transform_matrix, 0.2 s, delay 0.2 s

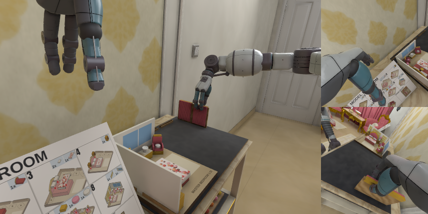R 764 -301 931, -2 5 -100, -19 98 5, 17, tips 22 40 154, 33 77 155, 9 78 154. L 464 452 1228, 0 0 -100, -100 0 0, 119, tips 22 14 152, 30 -130 154, 6 -130 154. Base. Camera 130 564 1287, 70 -63 -34, -65 -76 5
right matrix: -0.981 -0.193 -0.020 0.764 -0.194 0.980 0.049 -0.301 0.010 0.052 -0.999 0.931; gripper: 0.017; thumb: 0.022 0.040 0.154; index: 0.033 0.077 0.155; middle: 0.009 0.078 0.154
left matrix: 0.000 -1.000 0.002 0.464 -1.000 0.000 -0.003 0.452 0.003 -0.002 -1.000 1.228; gripper: 0.119; thumb: 0.022 0.014 0.152; index: 0.030 -0.130 0.154; middle: 0.006 -0.130 0.154
base: 0.000 0.000 0.000

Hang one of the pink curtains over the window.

right gripper: 0.000; thumb: 0.022 0.044 0.152; index: 0.034 0.073 0.154; middle: 0.009 0.072 0.154
